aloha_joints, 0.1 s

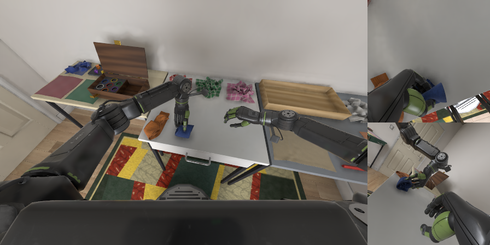R joints 42 71 -67 99 149 -34 -91, 446 -233 852, 21 44 -87, 39 78 49, 24, tips 15 27 124, 21 66 125, 4 67 125, -13 67 122, -27 68 110. L joints 66 7 -74 65 75 -100 54, 428 -8 829, -79 2 -62, -62 2 79, 9, tips 15 -35 124, 21 -59 126, 4 -61 124, -13 -60 121, -28 -57 110. Torso joints 400. Base. Head 0 55. Camera 95 -3 1361, 57 0 -82, 0 -100 0
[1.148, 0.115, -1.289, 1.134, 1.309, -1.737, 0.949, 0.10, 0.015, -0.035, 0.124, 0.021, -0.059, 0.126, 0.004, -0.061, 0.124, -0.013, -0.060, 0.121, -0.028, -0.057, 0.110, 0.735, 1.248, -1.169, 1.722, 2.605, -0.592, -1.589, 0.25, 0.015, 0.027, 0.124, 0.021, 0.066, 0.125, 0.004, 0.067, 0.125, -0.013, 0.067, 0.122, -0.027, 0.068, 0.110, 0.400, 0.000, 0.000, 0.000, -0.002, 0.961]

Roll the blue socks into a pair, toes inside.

[1.148, 0.117, -1.291, 1.140, 1.306, -1.735, 0.953, 0.00, 0.017, -0.050, 0.118, 0.020, -0.050, 0.122, 0.004, -0.058, 0.123, -0.013, -0.060, 0.121, -0.028, -0.057, 0.110, 0.735, 1.248, -1.169, 1.722, 2.605, -0.592, -1.589, 0.25, 0.015, 0.027, 0.124, 0.021, 0.066, 0.125, 0.004, 0.067, 0.125, -0.012, 0.067, 0.122, -0.027, 0.069, 0.110, 0.400, 0.000, 0.000, 0.001, -0.004, 0.961]
